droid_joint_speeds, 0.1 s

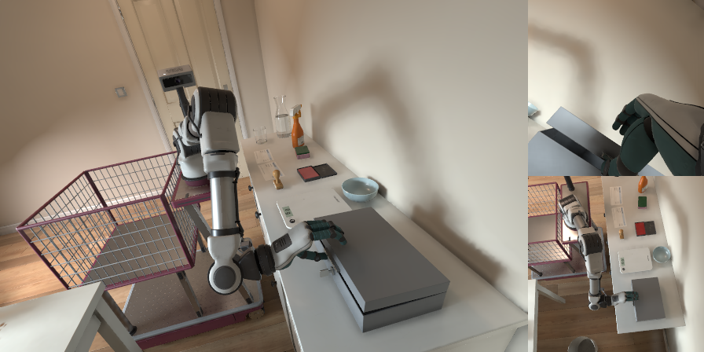R joints 67 63 -21 88 114 103 -146, 601 -697 893, 85 0 -53, 53 0 85, 50, tips 14 14 125, 21 80 125, 4 79 125, -12 80 122. Camera 445 -1082 1304, 9 88 -46, 97 -18 -17

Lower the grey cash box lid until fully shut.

[0.01, 0.04, 0.01, -0.02, 0.00, 0.00, -0.02, 0.50, 0.000, 0.000, 0.000, 0.000, 0.000, 0.000, 0.000, 0.000, 0.000, 0.000, 0.000, 0.000]
